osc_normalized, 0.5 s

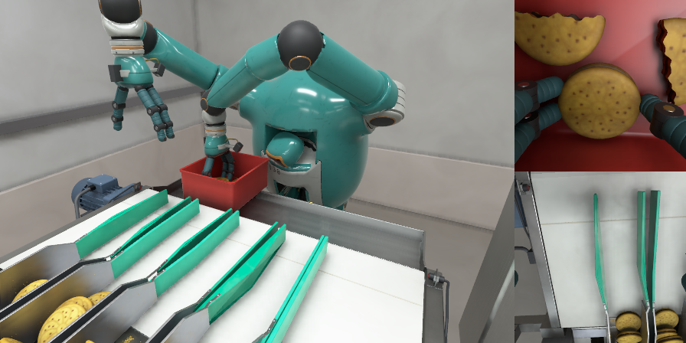R 503 -203 215, 0 0 -100, 0 100 0, 126, tips 0 -75 146, 12 74 147, -12 74 147. L 271 -173 0, 0 1 -100, 100 -1 0, 58, tips 0 39 145, 12 -36 146, -12 -38 146. Camera 933 319 386, -80 -44 -40, -48 88 0

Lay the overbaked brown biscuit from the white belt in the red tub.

[0.000, 0.000, 0.000, 0.000, 0.000, 0.000, -1.00, 0.000, 0.000, 0.000, 0.000, 0.000, 0.000, 0.000, 0.000, 0.000, 0.000, 0.000, 0.000, 0.000, 0.000, 0.000, 0.02, 0.000, 0.071, 0.007, 0.000, -0.058, 0.006, 0.000, -0.064, 0.005]
